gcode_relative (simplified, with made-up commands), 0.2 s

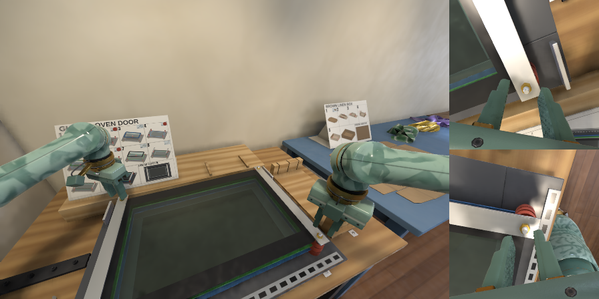R 438 -263 161, 0 0 -100, -72 -69 0, 24. L 557 361 154, 0 0 -100, 27 96 0, 35. Base. Head 0 30. Camera 196 0 536, 87 0 -50, 0 -100 0

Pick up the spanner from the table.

T1 G91 G1 X-0.6 Y0.4 Z18.0
T2 G91 G1 X-29.9 Y-10.5 Z5.6 A0.0 B-0.1 C5.8 S35.5
